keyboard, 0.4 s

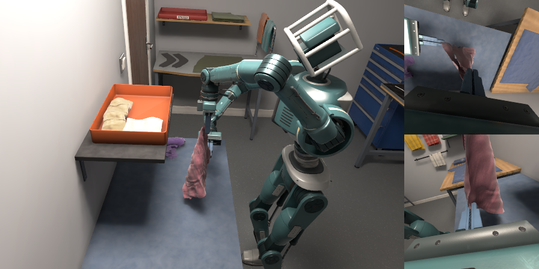R 78 825 1058, -3 30 -95, -100 0 3, 2. L 57 625 963, 0 98 -20, -1 -20 -98, 2. Base. Camera 1028, 3 56 83, 100 -6 0

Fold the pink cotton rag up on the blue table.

R> d1 r15 s6 i9 e1 j1 x1 L> d3 r1 s33 i2 e13 j1 x2
